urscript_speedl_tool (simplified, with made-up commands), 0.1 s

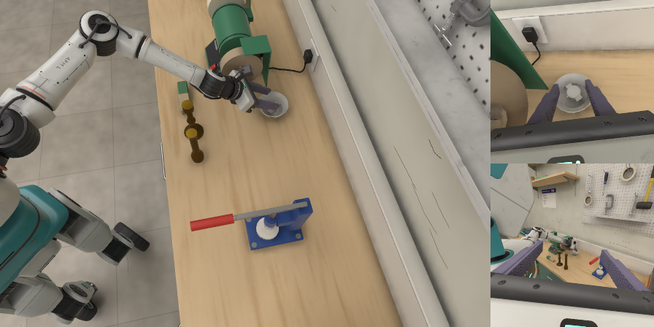R -453 422 -74, 58 7 81, 80 11 -58, 128. L 107 847 637, 71 64 29, 39 0 -92, 58. Camera 916, 2 91 42, 100 -2 0

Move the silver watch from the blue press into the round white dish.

right: speedl(in_tool([0.000, 0.000, 0.000, 0.00, 0.00, 0.00]), a=5)
right: rq_move(0)
left: speedl(in_tool([0.097, 0.017, -0.165, 0.00, 0.00, 0.00]), a=5)
left: rq_move(66)
